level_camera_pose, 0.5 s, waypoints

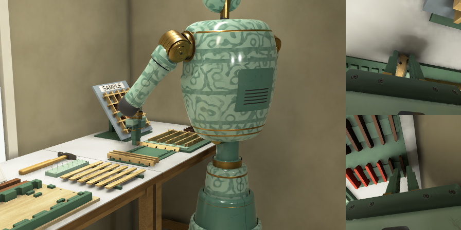R 229 523 2416, 5 100 8, 49 -9 86, 16. L -177 557 2109, 0 100 0, 50 0 86, 25. Base. Camera 569, 0 20 98, 100 0 0
R557631854505600508549491586016 L456639777500600500550500586025 B500500500

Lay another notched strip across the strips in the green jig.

L454637775
